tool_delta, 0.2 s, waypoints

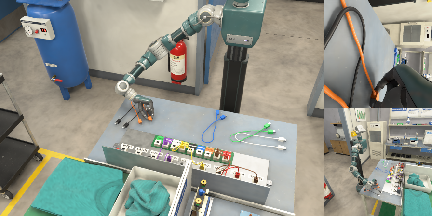R -133 1190 1210, 24 69 -68, 94 0 33, 5, tips 15 33 124, 16 61 125, 6 44 66, -10 40 58, -21 40 53. Base. Camera 2003, -4 68 73, 100 5 0

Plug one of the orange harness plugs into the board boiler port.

R496501497500500500495t501511497i501489497m500501498r500501498l500501499 B500500500
